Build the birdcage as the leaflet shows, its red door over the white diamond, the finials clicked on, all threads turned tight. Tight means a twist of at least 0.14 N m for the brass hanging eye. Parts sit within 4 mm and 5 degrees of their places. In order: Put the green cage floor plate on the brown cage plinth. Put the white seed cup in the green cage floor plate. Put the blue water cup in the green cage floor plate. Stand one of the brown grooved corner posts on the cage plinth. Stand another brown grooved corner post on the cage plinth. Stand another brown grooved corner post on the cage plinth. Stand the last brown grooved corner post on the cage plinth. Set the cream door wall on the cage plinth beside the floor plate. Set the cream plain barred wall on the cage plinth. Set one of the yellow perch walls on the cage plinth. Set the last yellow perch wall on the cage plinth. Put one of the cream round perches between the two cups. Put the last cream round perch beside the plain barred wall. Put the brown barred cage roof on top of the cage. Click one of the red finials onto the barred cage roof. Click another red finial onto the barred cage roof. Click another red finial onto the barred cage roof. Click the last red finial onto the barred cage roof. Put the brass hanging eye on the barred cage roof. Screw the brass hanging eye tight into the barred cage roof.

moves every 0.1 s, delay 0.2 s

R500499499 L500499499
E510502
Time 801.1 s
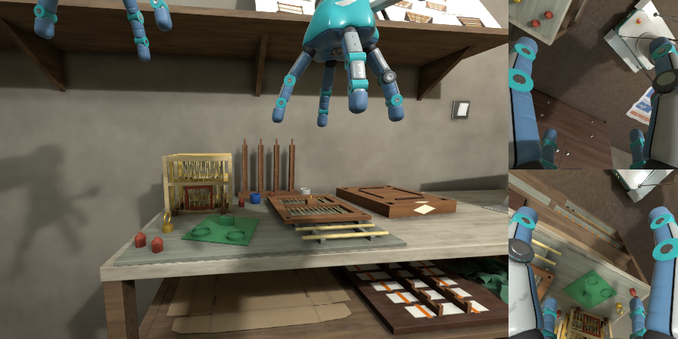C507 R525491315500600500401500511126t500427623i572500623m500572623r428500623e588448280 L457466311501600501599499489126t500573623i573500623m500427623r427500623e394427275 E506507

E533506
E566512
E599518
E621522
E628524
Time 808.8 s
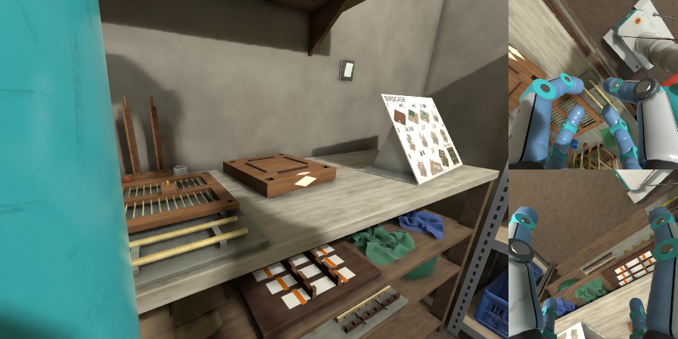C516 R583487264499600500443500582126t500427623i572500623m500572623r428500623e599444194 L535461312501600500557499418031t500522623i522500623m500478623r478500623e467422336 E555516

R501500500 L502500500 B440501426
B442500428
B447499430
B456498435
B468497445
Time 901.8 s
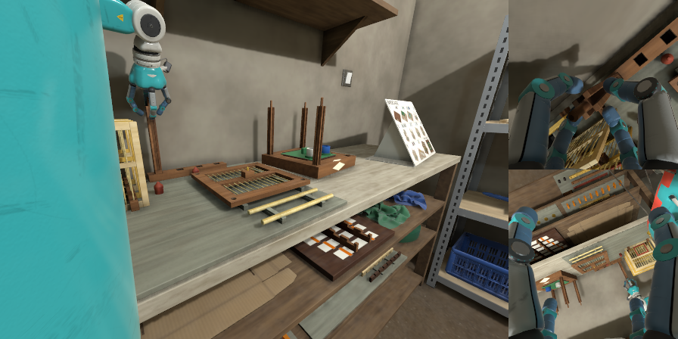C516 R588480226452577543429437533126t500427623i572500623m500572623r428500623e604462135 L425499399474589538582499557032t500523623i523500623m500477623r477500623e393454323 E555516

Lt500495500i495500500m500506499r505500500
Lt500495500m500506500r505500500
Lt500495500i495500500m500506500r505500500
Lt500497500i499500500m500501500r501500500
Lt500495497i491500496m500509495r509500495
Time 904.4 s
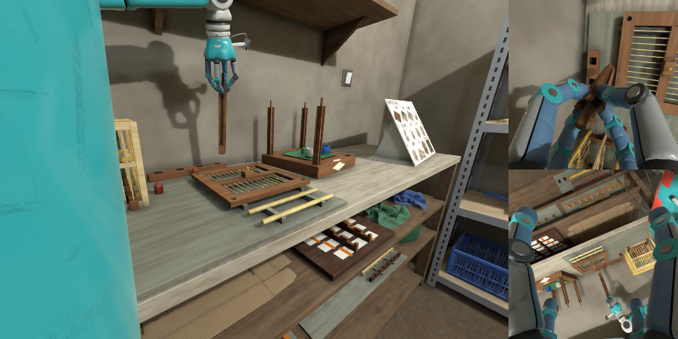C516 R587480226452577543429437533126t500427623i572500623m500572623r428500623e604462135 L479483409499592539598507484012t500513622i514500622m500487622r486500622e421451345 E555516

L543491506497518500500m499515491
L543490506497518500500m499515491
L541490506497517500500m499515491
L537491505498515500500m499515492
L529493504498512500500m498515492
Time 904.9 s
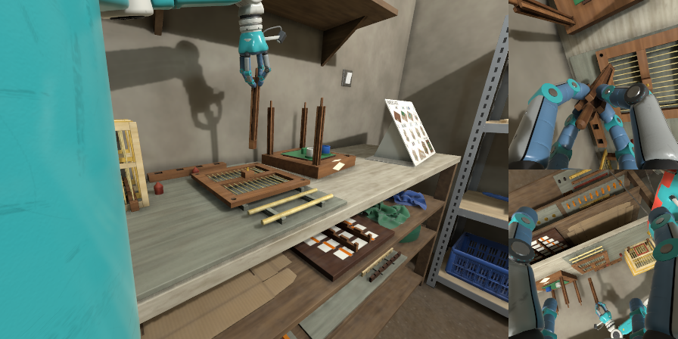C516 R587481226452577543429437533126t500427623i572500623m500572623r428500623e604462134 L505478413512595530586506449012t500513622i514500622m500487622r486500622e446448352 E555516

L518495503499508500500m498515492
L507497501m498515491
Lm498515491
Lm498515491
L499498500m498515491
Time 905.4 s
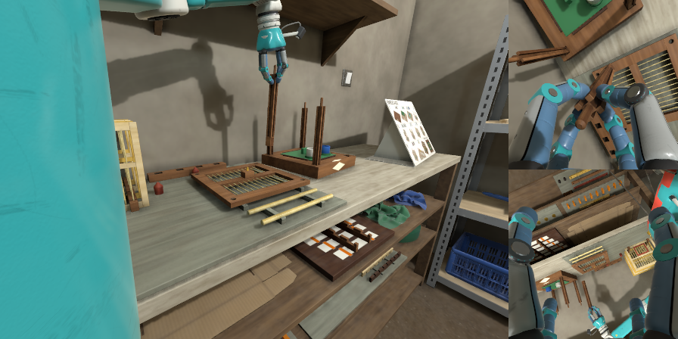C516 R588481226452577543429437533126t500427623i572500623m500572623r428500623e604462134 L515476414515595527578505438012t500513622i514500622m500487622r486500622e457448352 E555516

Lm498515491
Lm498515491
Lm498515491
Lm498515491
L499498499t500490495m498515492
L498498499m498515492
Lm498515491
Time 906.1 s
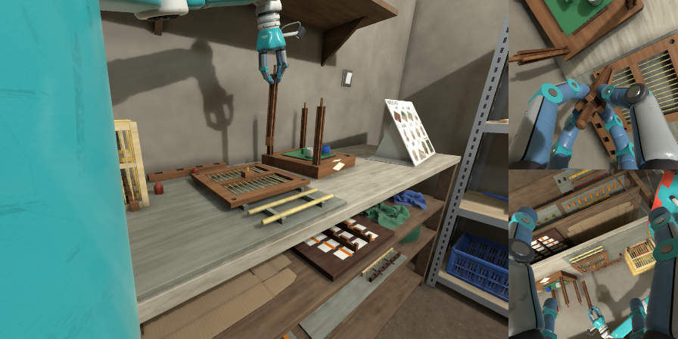C516 R588481226452577543429437533126t500427623i572500623m500572623r428500623e604462135 L515476414515595527579505438012t500513622i514500622m500487622r486500622e457448352 E555516

Lm498515491
Lm498515491
Lm498515491
Lm498515491 B505500500
Lm498515491 B516500500
Lm498515492 B527500500
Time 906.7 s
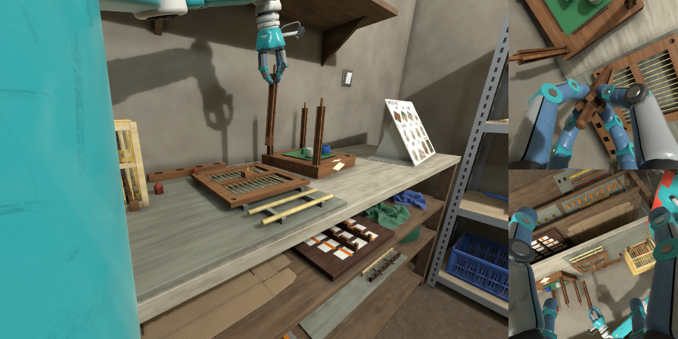C516 R587481226452577543429437533126t500427623i572500623m500572623r428500623e605462135 L514476414515595527579505438012t500513622i514500622m500487622r486500622e457448353 E555516

Lm498515492 B537500499
Lt499490494m497515492 B547500499
Lm497515491 B554500499
Lm497515491 B560500498
Lm497515491 B564500498
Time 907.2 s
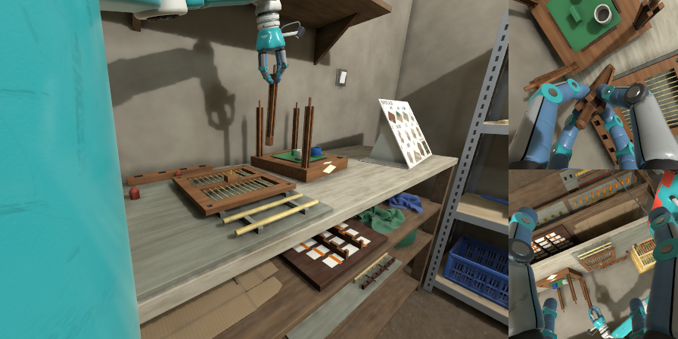C515 R587481226452577543429437533126t500427623i572500623m500572623r428500623e604462135 L514476414515595527579505438012t500513622i514500622m500487622r486500622e457448352 E555516

Lm497515492 B566500498
Lm497515492 B564500498
Li490500495m497515492 B561499498
Lm497515491 B556499498
Lm497515491 B549499501
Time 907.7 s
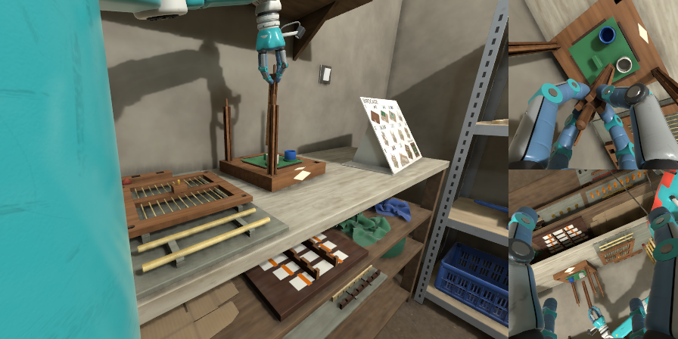C516 R588481226452577542430437533126t500427623i572500623m500572623r428500623e606462136 L514476414515595527579505438012t500513622i514500622m500487622r486500622e459448354 E555516

Lt499490495m497515491 B539499502
Lm497515492 B529499502
Lm497515492 B518499503
Lt499490494m497515491
Lt499490494m497515491
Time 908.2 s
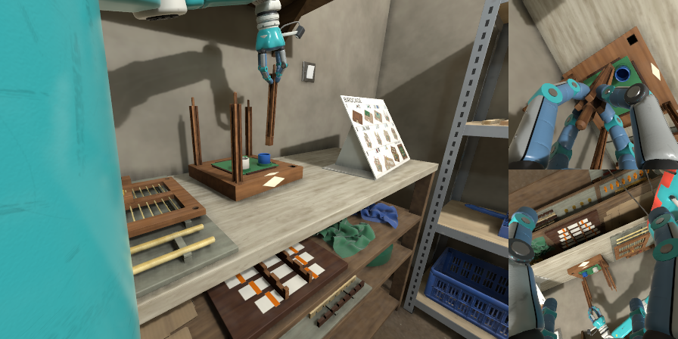C516 R587481226452577542430437533126t500427623i572500623m500572623r428500623e604462135 L514476414515595527579505438012t500513622i514500622m500487622r486500622e456448352 E555516

Lt499490494m497515491
Lm497515491
Lt499490495m497515492
Lt499490495m497515492
Lt499490495m497515492r516500492
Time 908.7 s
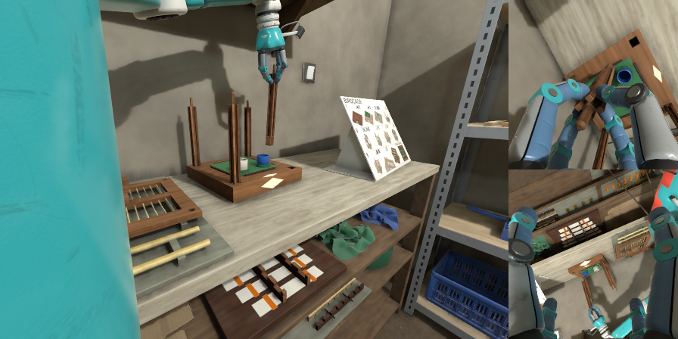C516 R587481226452577543429437533126t500427623i572500623m500572623r428500623e604462135 L514476414515595527579505438012t500513622i514500622m500487622r486500622e457448352 E555516

Lt499490494m497515491
Lt499490494m497515491
Lt499490494m497515491
L501500498t499490494m497516491r516500491
L508505493m497516491
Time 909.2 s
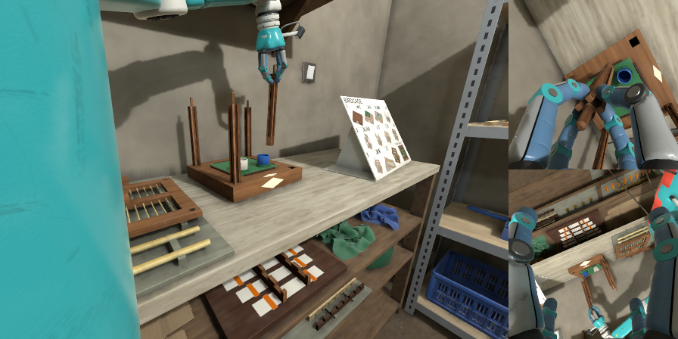C516 R588481226452577543429437533126t500427623i572500623m500572623r428500623e604462134 L514476414515595527579505438012t500513622i514500622m500487622r486500623e457448352 E555516

L515511488499501499500t499489494m497516490
L522517485498505499500t499489494i489500495m497517490r517500490
L525520485497508500500t499489494m497517490
L525519486497511500500t499489493i488500494m497518489r518500489
L520516488498511499500t499488493m497518489
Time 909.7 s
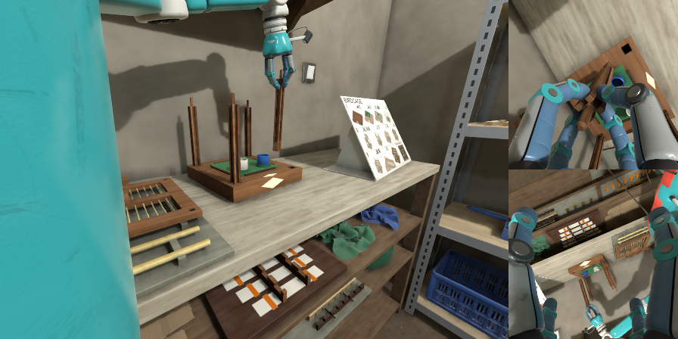C516 R588481226452577543429437533126t500427623i572500623m500572623r428500623e604462135 L521481410517595525577503436012t500513622i514500622m500488622r486500623e457450353 E555516

L510510491499507497500t499488493m497518489
L502504493501503496500m497518489
L499500496m497518489
L498499498500500499500m497518489
Lm497518489
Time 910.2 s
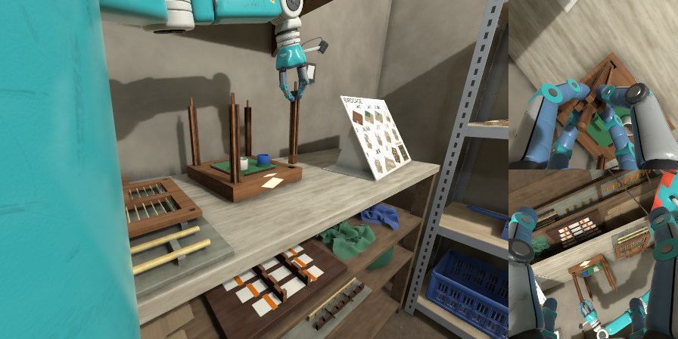C516 R588481226452577543429437533126t500427623i572500623m500572623r428500623e604462135 L529489404523595520566500425011t500513622i514500622m500488622r486500623e458453354 E555516

Lt499489494m497518489
L499498500t499489494m496518489
L500499500499500501500t499489494m496518489r519500489
L500500500499500502500t499488494m496518489
L500501500499500502500t499488494m496518489
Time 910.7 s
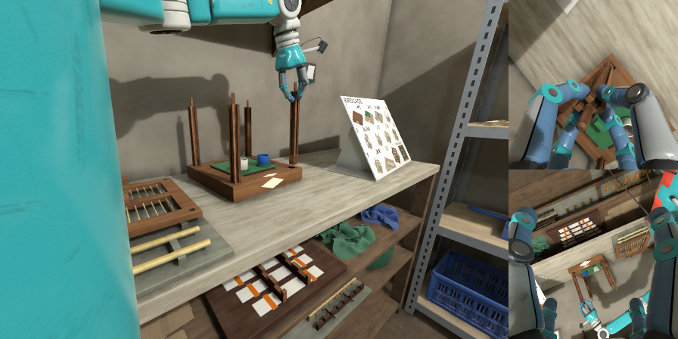C516 R588481226452577543429437533126t500427623i572500623m500572623r428500623e604462135 L529489404523595520567499425011t500513622i514500622m500488622r486500623e458453354 E555516

L499503500t499488493i489500495m496518489
L499506500500500501500t499488493m496518489
L499509500t499488493m496518489
L499512499t499489493m496518489
L499513499t499489493m496518489
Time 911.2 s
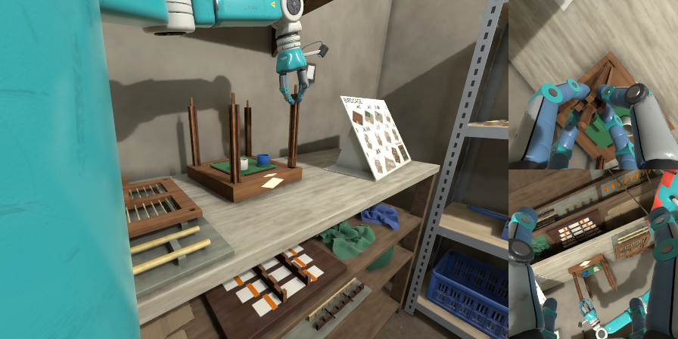C516 R588481226452577543429437533126t500427623i572500623m500572623r428500623e604462135 L529492404521596519567500425011t500512622i514500622m500488622r486500623e460454354 E555516

L499513500t499488493m496518489r519500488
L499511500t499488494m496518489
L499506499t499488494m496518489
L499501499t499488493m496518489
Lt499488493i487500494m496519488r520500488
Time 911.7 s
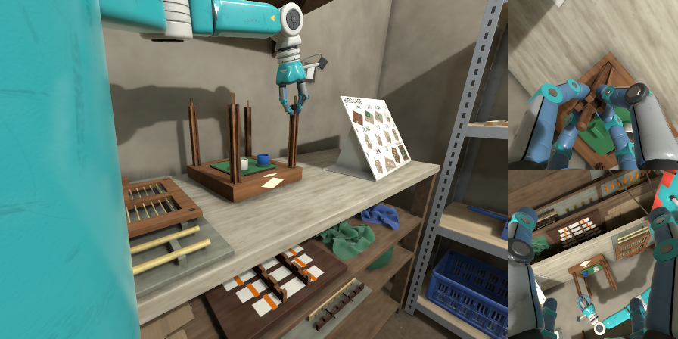C516 R588481226452577543429437533126t500427623i572500623m500572623r428500623e604462135 L529499404520596519567500425011t500512622i514500622m500488622r486500622e458457355 E555516

Lt499487492m496520487r521500487
Lt499491495i491500496m498514492r514500492
Lt500498499i498500499m499503498r504500498
Lt500501500i501500500m500499500r499500500
Lt500502500i503500500m500498500r497500500
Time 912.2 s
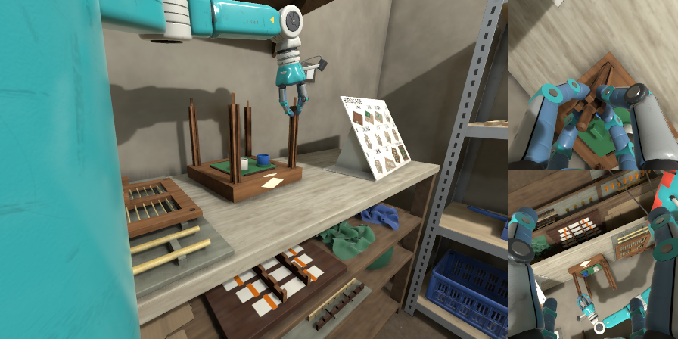C516 R588481226452577543429437533126t500427623i572500623m500572623r428500623e604462135 L529500404521596519567500425012t500513622i514500622m500487622r486500622e458457355 E555516

Lt500503500i503500500m500497500r496500500
L499499500t500506500i505500500m500494500r494500500
Lt500507500i506500500m500493500r494500500
Li504500501
Lt500503501r498500501
